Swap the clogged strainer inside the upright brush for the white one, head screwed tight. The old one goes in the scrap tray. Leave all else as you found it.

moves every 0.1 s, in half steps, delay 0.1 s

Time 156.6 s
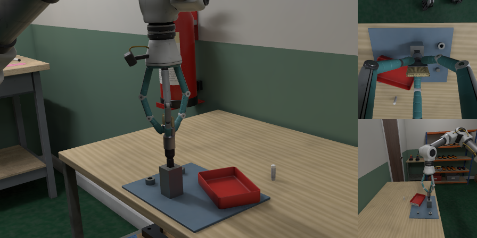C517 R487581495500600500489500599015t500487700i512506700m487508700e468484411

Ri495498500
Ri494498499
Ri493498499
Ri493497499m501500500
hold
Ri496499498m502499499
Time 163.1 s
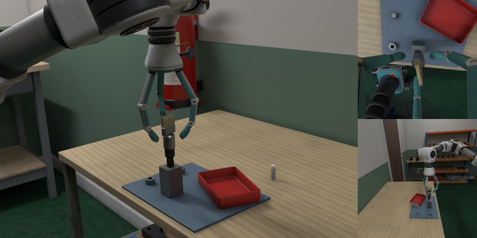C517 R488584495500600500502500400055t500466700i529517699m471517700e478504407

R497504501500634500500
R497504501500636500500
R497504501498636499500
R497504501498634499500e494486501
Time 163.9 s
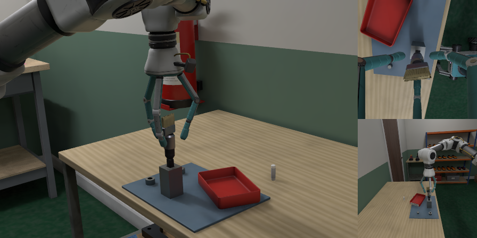C517 R488586495499600500400499496055t500466700i529517699m471517700e475497409

R497504501500634500500t500503500i498499500m503499500
R497504501500634500500t500505500i496498500m504498500
R497504501500634500500t500505500i496498500m504498500e489476510
R497504501498622499500t500505500i496498500m504497500
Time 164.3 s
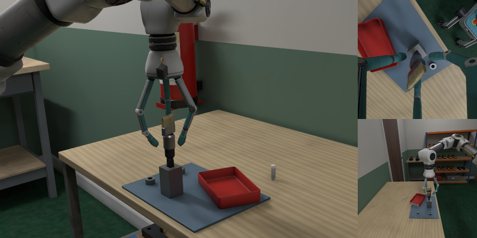C517 R488588496500600500426500567046t500471700i526515699m474515700e473493410

R497504501500604500500t500505500i496498500m504497500
R498500499500570500500t500505500i496498500m504497500
Rt500505500i496498500m504498500
Rt500505500i496498500m504498500
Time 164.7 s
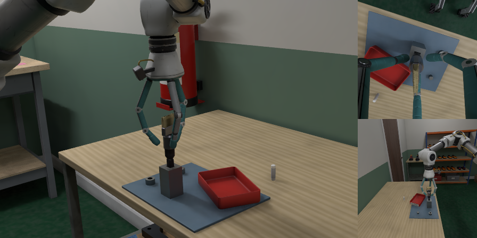C517 R488588495500600500465500594035t500477700i521512699m479512699e472489411

R497498501t500505500i496498500m504498500
Rt500505500i496498500m504498500
Rt500505500i496497500m504498500
Rt500499500i496497500m504498500
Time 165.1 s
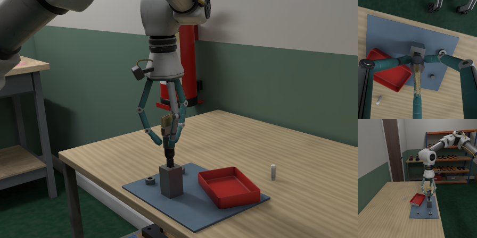C517 R488588495500600500466500594025t500482700i516510699m483510700e472489411

Rt500499500i496497500m500500499
Rt500506498i496498498m505497498
Rt500512497i492496497m510495497
Rt500510497i493497497m509495497
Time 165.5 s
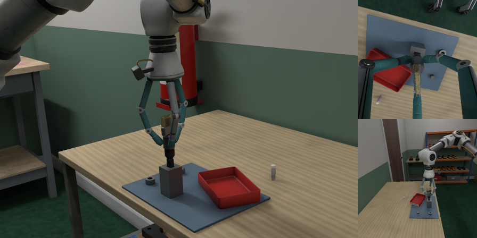C517 R488588495500600500466500594023t500484699i515509699m484510699e472489411

R497498501500496500500t500507498i493495497m509494497
R497496501500470500500t500507498i492495497e509518494
R497496501500440500500
R497496501500406500500m510494497
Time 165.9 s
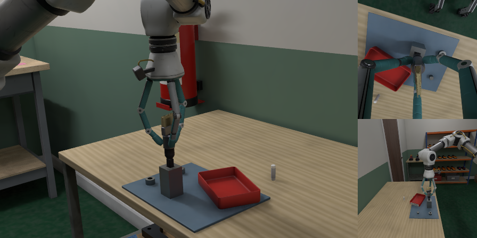C517 R488588495500600500453500588022t500484699i515509699m483509699e472491411

R497498501500386500500t500508498
R497496501501372498500i492494497e517538485
R497496501501368498500m511494496
R496498499500366500500t500509497
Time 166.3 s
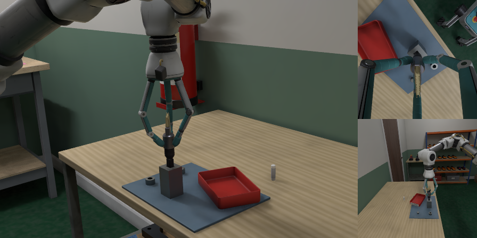C517 R488588495500600500408500538022t500484700i515509699m483509699e475496409

R496498499500366500500i491494497e514534493
R494496501500368500500m512494496
R497496501500368500500
R497496501500366500500t500509497e511530490
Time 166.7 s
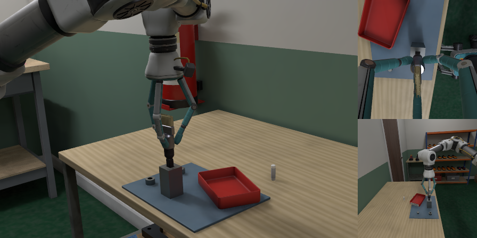C517 R488588495500600500407500464022t500484699i515509699m484509699e477500409

R497496501500366500500i490493496m512493496
R496496499500366500500i489493496
R496496499501366498500t500509497
R496496499502366501500t500510497m513493496e508526491
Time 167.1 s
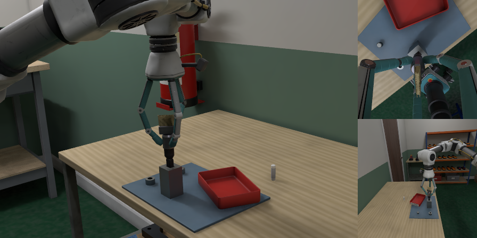C517 R488588495500600500459500409022t500484699i515509699m484509699e478503408

R496496499502366501500
R497496501500368500500
R497496501501368498500e508524495
R496496499501366498500
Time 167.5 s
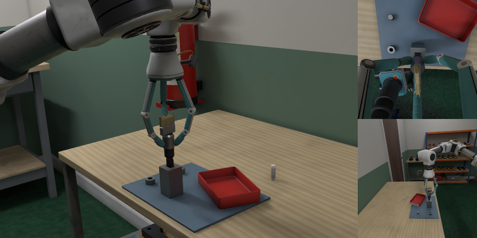C517 R488588496500600500533500406022t500484699i515509699m484509699e479506408

R496498499500366500500
R497496501500366500500
R497496501500366500500e507522497
R497496501500366500500
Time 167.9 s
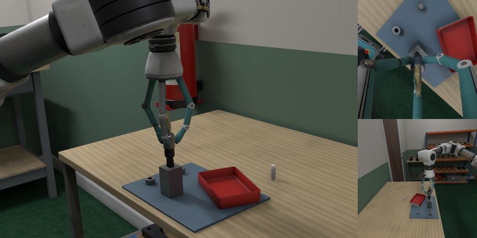C517 R488588496500600500590500456022t500484699i515509699m484509700e480508407

R498498499500366500500
R497496501500368500500
R497496501500370500500
R497496501502380501500
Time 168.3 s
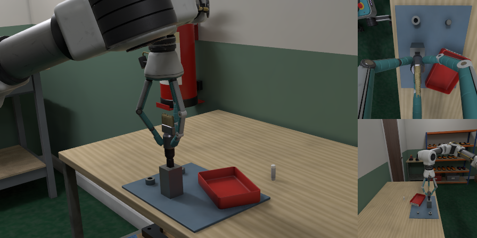C517 R488588495500600500595500530022t500484699i515509699m483509699e481510407

R497496501502396501500t500507498i492495497m510495497e503516492
R497498501500430500500t500502499i497498499m503498499
Rt500499500i501500500m499500500
Rt500499500i501501500m499501500
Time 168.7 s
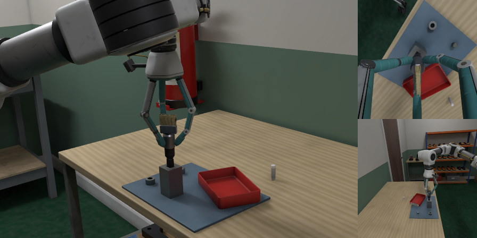C517 R488588495500600500572500570024t500482699i515509699m482509700e481511407

Rt500499500i502501500m499502500
Rt500498500i502501500m499502500
Rt500494500i505503500m496503500
Rt500493500i505503500
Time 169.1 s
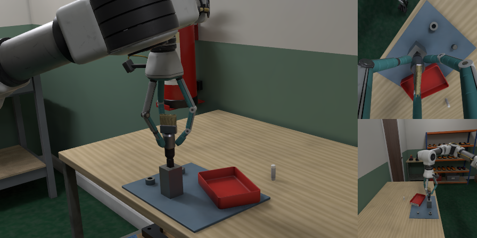C517 R488588496500600500571500571030t500479699i518511699m480511700e481511407

Ri504502500
R498496499i502501500
Rt500499500
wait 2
R497498501500530500500
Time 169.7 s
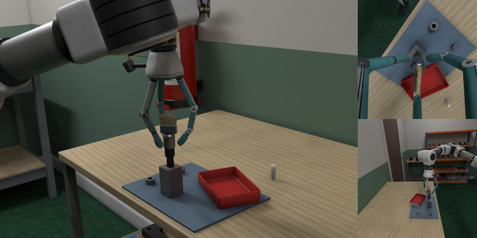C517 R488588495500600500571500571039t500474699i522513699m477513700e481511407

R497498501500562500500
R497498501500596500500i501500500e499502497
R496496499500614500500
R496498499500626500500
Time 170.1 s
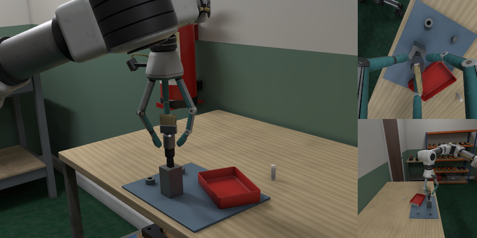C517 R488588496500600500591500541039t500474699i523513699m477513700e481511407

R496498499500632500500
R497496501500634500500e497494498
R497498501500634500500
R497496501500632500500
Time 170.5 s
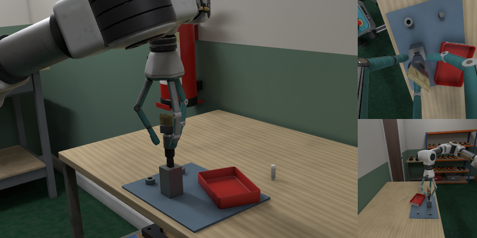C517 R488588495499600500595501467040t500474699i523513699m477513700e480509407

R497498501498632499500e497492498
R496496499498632499500
R497498501498634499500
R497496501500634500500e495492497
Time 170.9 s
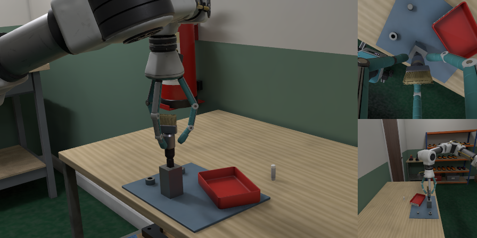C517 R488588495499600500546500411040t500474699i523513699m477513700e479506408

R496498499500634500500
R497498501500634500500
R497498501498634499500e496488499
R497496501498634499500
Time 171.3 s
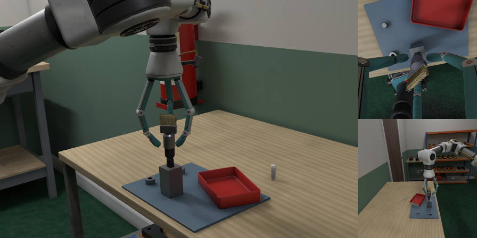C517 R488588495499600500471500404040t500474699i523513699m477513700e478503408

R496496499498632499500
R496498499500632500500
R497498501500632500500e494488498
R497498501500634500500
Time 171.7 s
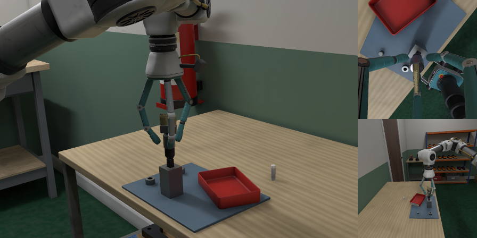C517 R488588496499600500413500451040t500474699i523513699m477513700e477500408

R497498501498634499500
R497496501498634499500e491480503
R496496499498634499500t500501500i499499500m501500500
R497496501500634500500
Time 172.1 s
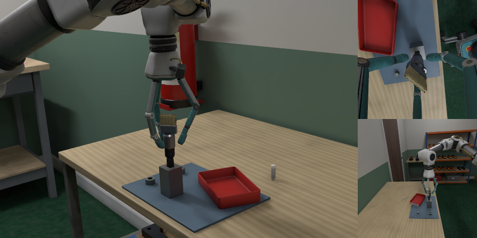C517 R488588496500600500403500526040t500474699i523513699m477513700e475496410

R498498499500630500500
R498498499500620500500e490478505
R496498499500602500500
R497498501500570500500
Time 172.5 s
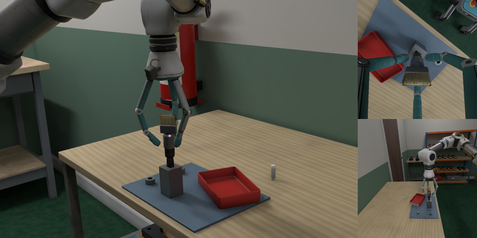C517 R488588496499600500445500584038t500475699i522512699m478513700e473491411

hold
hold
Rt500503500i498499500m503498500
Rt500505500i496498500m505497500
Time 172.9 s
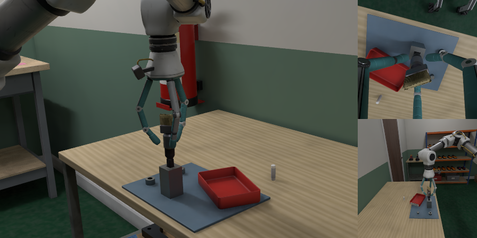C517 R488588496499600500466500594038t500475699i522512699m478513700e472490411

Rt500505500
Rt500505500i496498500m505497500
Rt500505500i496498500m505497500
Rt500505500m505497500
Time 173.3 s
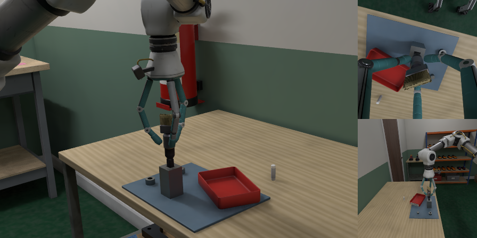C517 R488588496499600500466500594025t500481700i517510699m484510700e472490411

Rt500499500i496498501m500499500
Rt500504499i496498499m506496498
Rt500509497i491495496m511493495
Rt500509497i493496497m510494496
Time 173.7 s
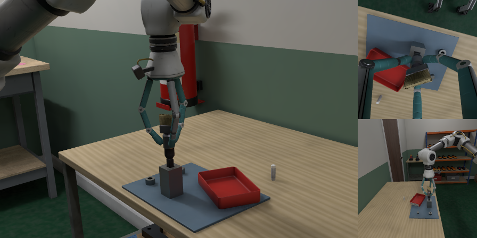C517 R488588496499600500466500594022t500482700i516509699m485509700e472490411

R496498499500496500500
R496496499500470500500t500506498
R496496499501440498500
R497496501501406498500e515532488
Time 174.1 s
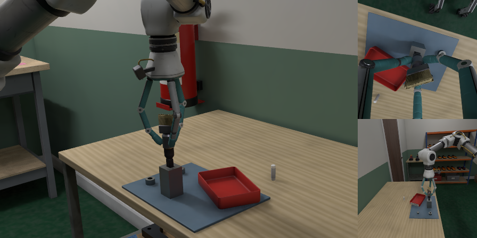C517 R488588495499600500453500588022t500483699i515509699m485508700e473491411

R497496501500384500500
R497496501500372500500
R497496501500368500500e517538489
R497496501501368498500t500507498i494494497m510496497
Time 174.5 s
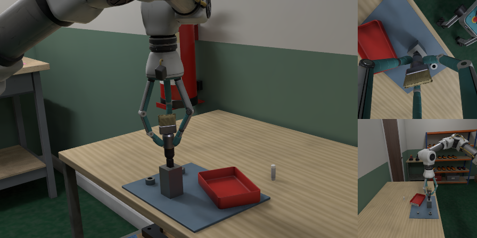C517 R488588496499600500408499538022t500483699i515509699m485508700e475496409

R497496501501366498500
R497496501501366498500
R497496501500366500500e513530492
R497496501500366500500
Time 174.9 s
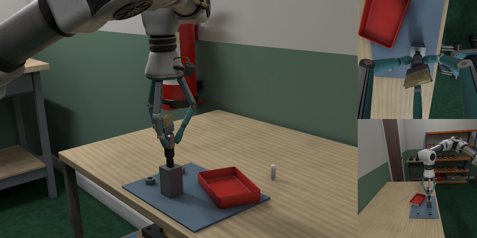C517 R488588496500600500407500463022t500483699i516509699m486509700e477500408

R497496501500368500500
R497496501501366498500
R497496501501366498500e508526491
R497496501500366500500
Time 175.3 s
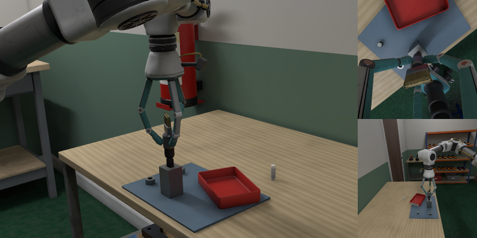C517 R488588496500600500459500409022t500483699i516509699m486509700e478503408

R497496501500366500500
R497496501500366500500
R497496501500366500500e507524493
R497496501500366500500
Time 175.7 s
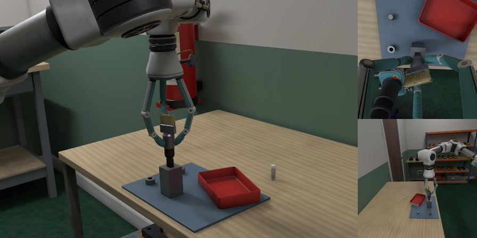C517 R488588495500600500534500406022t500483699i516509699m485509700e479506408

R497496501500368500500
R497496501502368501500
R497496501502366501500
R497496501502366501500e505522492
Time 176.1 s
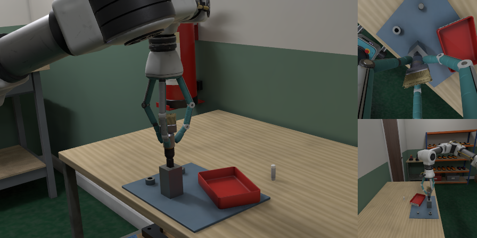C517 R488588495499600500590500456022t500483699i516509699m485509700e480508407

R497496501501366498500
R497496501501366498500
R497496501500368500500
R497496501500380500500e505518496
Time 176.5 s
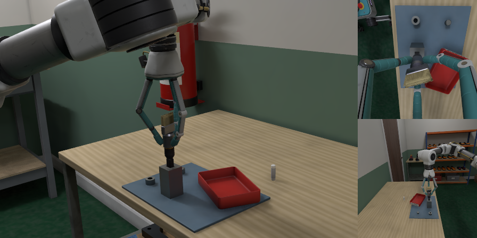C517 R488588495500600500595500531022t500483699i516509699m485509700e481510407

R497496501500396500500t500505499i495496498m507497498
R496496499500430500500t500502499i498499499m503499499
Rt500499500i501500500m499500500
Rt500499500i501500500m499501500
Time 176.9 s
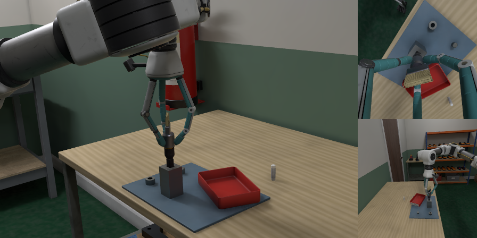C517 R488588495500600500571500570024t500482699i516510699m484509700e481512407

R497498501t500498500i502501500m499501500
Rt500498500i502501500m499502500
Rt500494500i505503500m494504500
Rt500494500
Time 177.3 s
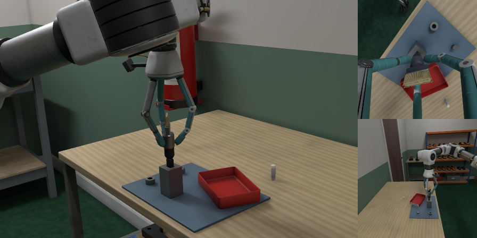C517 R488588495500600500570500571030t500478699i519511699m482511700e481512407

Ri504502500
hold
hold
hold
R497496501500530500500
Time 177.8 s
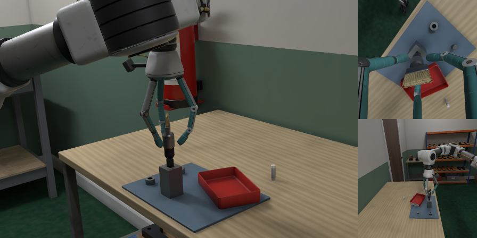C517 R488588495500600500570500571039t500474699i523513699m477513700e481512407

R497496501500562500500
R497496501500596500500
R496498499500616500500e498500496
R496498499500626500500
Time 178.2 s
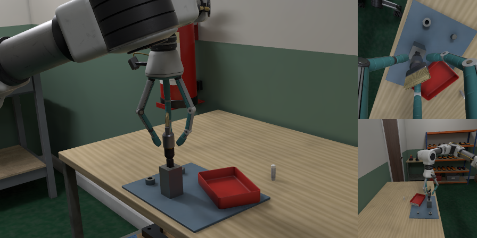C517 R488588496500600500594500533039t500474699i523513699m477513700e481510407

R496498499500632500500
R497496501500632500500
R497496501500634500500e497494498
R497498501498634499500
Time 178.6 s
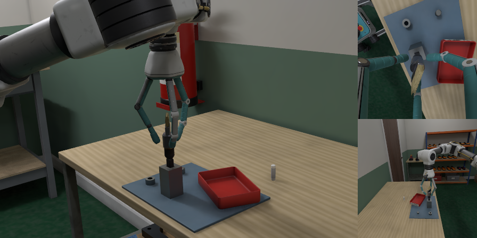C517 R488587496499600500591501459039t500474699i523513699m477513700e480508407

R498498499498634499500
R497498501498634499500e497492498
R496496499501634498500
R496498499500634500500
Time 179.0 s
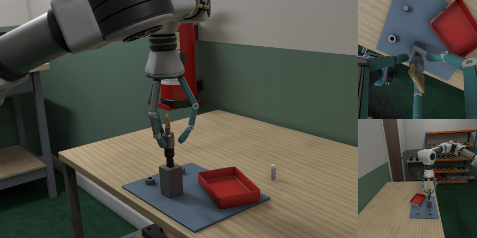C517 R488588496500600500537500407039t500474699i523513699m477513700e479506407

R497498501500632500500
R497498501500632500500e496490499
R497498501498634499500
R497496501500634500500
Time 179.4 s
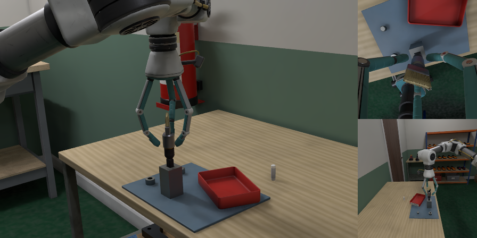C517 R488588496500600500462500407039t500474699i523513699m477513700e478504408

R496496499500634500500e494488498
R496496499500634500500
R497498498498634499500
R497498501498634499500e493484503
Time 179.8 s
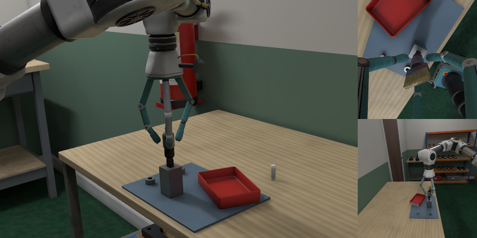C517 R488588495500600500408500460039t500474699i523513699m477513700e477500408

R497498501498632499500
R497498501500632500500
R497496501500634500500i499500500m501499499
R496496499500634500500e489480502
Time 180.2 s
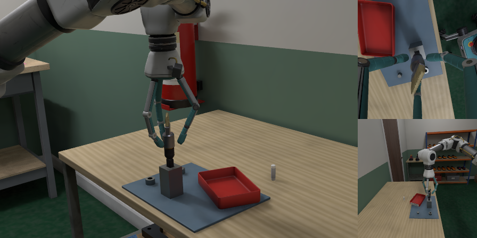C517 R488588495500600500406500535039t500474699i523513699m478513700e475496409

R497496501500632500500
R498498499500620500500
R497498501500604500500
R496498499500568500500
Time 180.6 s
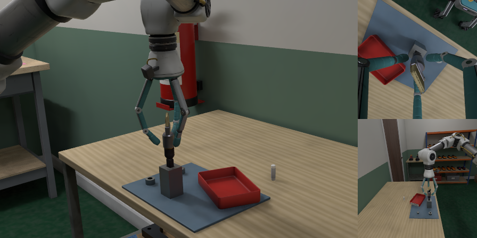C517 R488588495500600500451500587038t500474699i522513699m479513699e473491411

R497498501500536500500
hold
R498498499t500502500i499499500m502499500
Rt500504500i497498500m503498500
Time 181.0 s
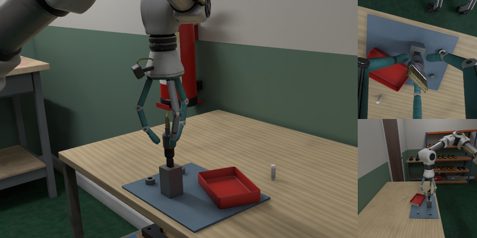C517 R488588496499600500466500594037t500475699i522513699m479512699e472490411

Rt500504500m503498500
Rt500504500i497498500m503498500
Rt500504500i497498500m503498500
Rt500504500i497498500m503498500
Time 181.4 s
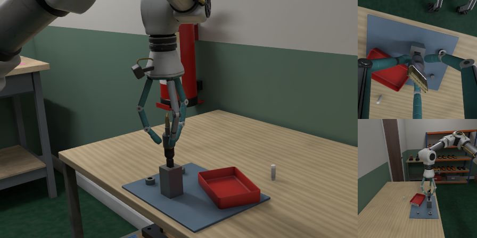C517 R488588495499600500466500594027t500480699i518510699m483510699e472490411

Rt500504500i497498500m503498500
Rt500499500i497498500m503498500
Rt500501500i500500501m501500500
Rt500505498i495497498m506497498
Rt500511497i490494496m510494496
Ri488493496m511493496
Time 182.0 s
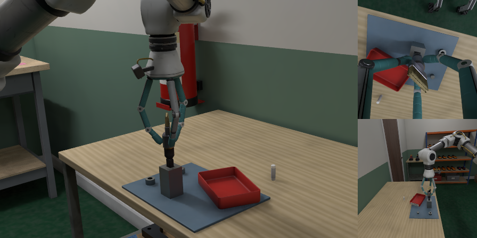C517 R488588495499600500466500594022t500483699i516509699m485509699e472490411

R497496501500496500500
R497496501500470500500e509518494
R497496501500438500500m511494496
R497496501501404498500i490493496
R497496501501382498500
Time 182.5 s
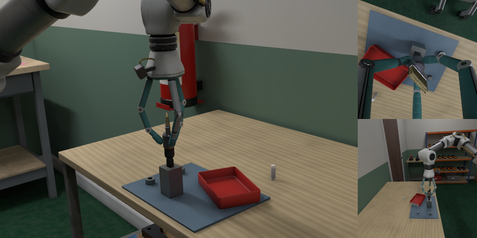C517 R488588495499600500447500585022t500483699i515509699m485508699e473493410

R497496501501372498500e518538488
R496496502500366500500
R497496501500366500500
R497496501500364500500
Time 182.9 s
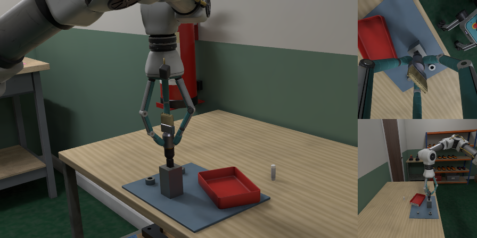C517 R488588495500600500404500528022t500483699i515509699m485508699e476497409

R497496501501364498500e513532492
R497496501501364498500
R496496499500364500500
R496496499500364500500
